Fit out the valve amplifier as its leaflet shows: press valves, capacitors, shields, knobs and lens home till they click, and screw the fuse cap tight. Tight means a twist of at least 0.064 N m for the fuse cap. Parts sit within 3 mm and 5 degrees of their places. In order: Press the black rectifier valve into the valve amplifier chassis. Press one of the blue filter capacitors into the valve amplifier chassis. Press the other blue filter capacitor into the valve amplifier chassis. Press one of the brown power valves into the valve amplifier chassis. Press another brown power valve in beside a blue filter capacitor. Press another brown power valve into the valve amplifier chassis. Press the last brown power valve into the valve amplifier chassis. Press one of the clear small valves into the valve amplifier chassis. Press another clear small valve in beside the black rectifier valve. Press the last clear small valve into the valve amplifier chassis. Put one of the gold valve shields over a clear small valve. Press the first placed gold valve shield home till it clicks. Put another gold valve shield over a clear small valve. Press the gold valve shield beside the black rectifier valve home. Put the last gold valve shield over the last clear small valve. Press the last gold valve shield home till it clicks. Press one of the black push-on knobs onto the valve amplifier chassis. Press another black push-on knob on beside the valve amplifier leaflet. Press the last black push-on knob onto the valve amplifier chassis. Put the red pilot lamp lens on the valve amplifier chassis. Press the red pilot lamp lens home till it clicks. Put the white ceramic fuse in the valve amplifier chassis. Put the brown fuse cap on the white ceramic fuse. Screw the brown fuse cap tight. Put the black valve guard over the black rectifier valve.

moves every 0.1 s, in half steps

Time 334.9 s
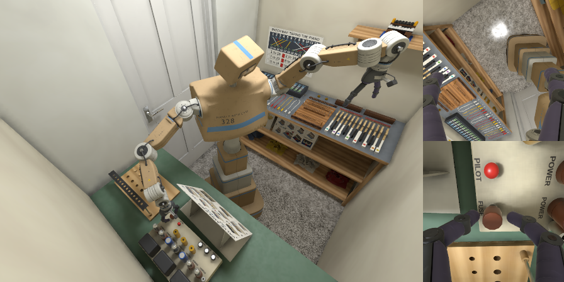C548 R425778369500600500429500430035t500474646i500525647e407687414 L653639433500600500405500469126t500575646i500426647e607607469

R502448504
R503434503
R503434503e493464496
R502442504500500500500e494464495
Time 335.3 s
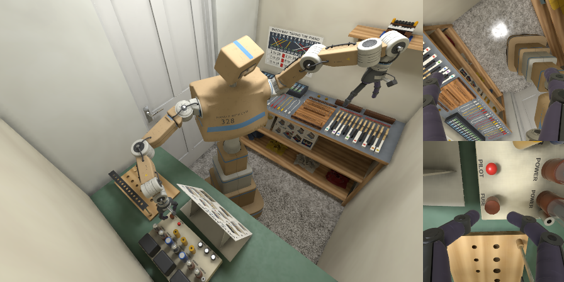C548 R425767369500600500429500430035t500474646i500525647e404681414 L653639433500600500405500469126t500575646i500426647e607607469

R500460503e497474497
R501474501e503486494
hold
hold
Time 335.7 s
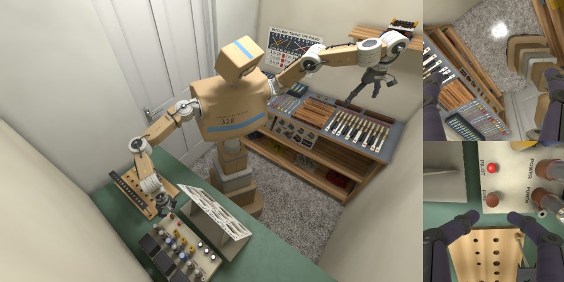C548 R425761369500600500429500430035t500474646i500525647e404677414 L653639433500600500405500469126t500575646i500426647e607607469

hold
R502496504 B500500501
B505501508
B511503517
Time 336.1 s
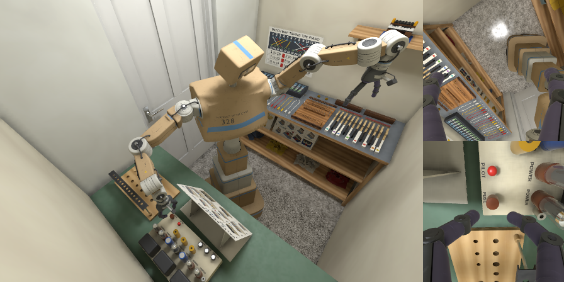C548 R427761367500600500430500429035t500474646i500525647e405677413 L654639435500600500405500468126t500575646i500426647e608607469

B514504522
B511502516
B508501512
B513502519
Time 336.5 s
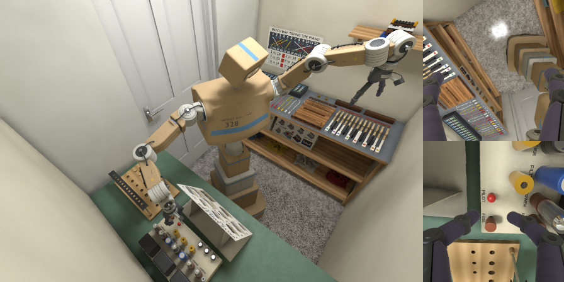C548 R436761358500600500433500426035t500474646i500525647e411677403 L660639436500600500407500463126t500575646i500426647e611607470

B521504532
B526505539
B523504536
B515503523
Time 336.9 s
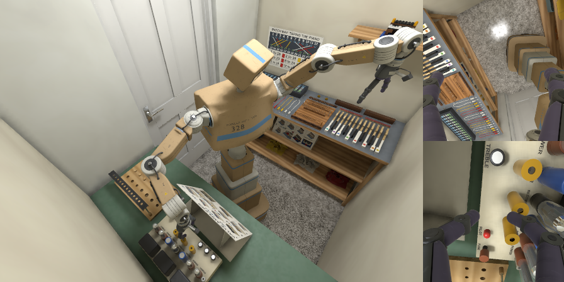C548 R456761341500600500441500419035t500474646i500525647e425677384 L671640441500600500411500454126t500575646i500426647e618608470

hold
hold
hold
hold
